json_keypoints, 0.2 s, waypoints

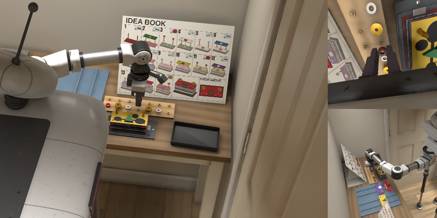R 727 -244 60, -1 0 -100, -100 1 1, 17. Base. Camera -738 -356 1434, 72 1 -69, 8 -99 7
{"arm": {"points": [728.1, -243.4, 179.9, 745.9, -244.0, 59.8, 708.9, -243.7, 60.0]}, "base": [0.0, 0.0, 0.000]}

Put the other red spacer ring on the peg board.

{"arm": {"points": [729.5, -242.5, 167.3, 744.3, -243.1, 47.3, 714.2, -242.9, 47.3]}, "base": [0.0, 0.1, 0.000]}
